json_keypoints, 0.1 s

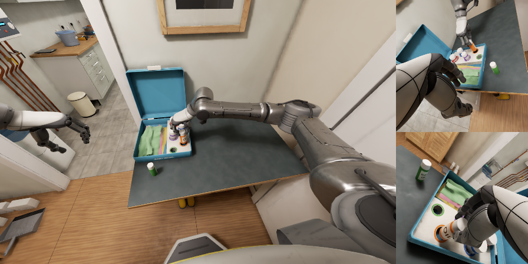R 621 -30 131, 10 -2 -99, 19 98 0, 24, tips 15 28 134, 26 67 136, 6 70 135, -11 46 60. L 490 337 284, 0 0 -100, -55 83 0, 48, tips 13 -19 134, 25 -83 135, 7 -83 135, -11 -83 131. Base. Head -12 46. Camera 135 -15 631, 68 -14 -72, -20 -98 0
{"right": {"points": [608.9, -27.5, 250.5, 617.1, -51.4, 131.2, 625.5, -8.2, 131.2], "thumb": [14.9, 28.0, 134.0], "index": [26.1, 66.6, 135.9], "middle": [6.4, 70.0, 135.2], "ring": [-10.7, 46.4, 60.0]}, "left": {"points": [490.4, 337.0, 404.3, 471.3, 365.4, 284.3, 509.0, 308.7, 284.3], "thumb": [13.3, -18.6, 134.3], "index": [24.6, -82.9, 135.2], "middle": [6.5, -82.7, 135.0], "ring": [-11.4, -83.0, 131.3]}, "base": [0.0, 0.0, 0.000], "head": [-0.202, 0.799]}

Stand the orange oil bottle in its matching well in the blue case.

{"right": {"points": [609.1, -27.0, 244.4, 618.4, -43.7, 125.1, 623.9, -14.8, 125.1], "thumb": [13.9, 47.1, 129.0], "index": [24.2, 56.3, 132.6], "middle": [6.5, 61.9, 132.0], "ring": [-10.7, 45.6, 60.6]}, "left": {"points": [490.1, 337.3, 404.3, 471.1, 365.7, 284.3, 508.7, 309.0, 284.3], "thumb": [13.2, -18.6, 134.3], "middle": [6.5, -82.5, 135.0], "ring": [-11.4, -83.0, 131.2]}, "base": [-0.1, 0.1, 0.000]}
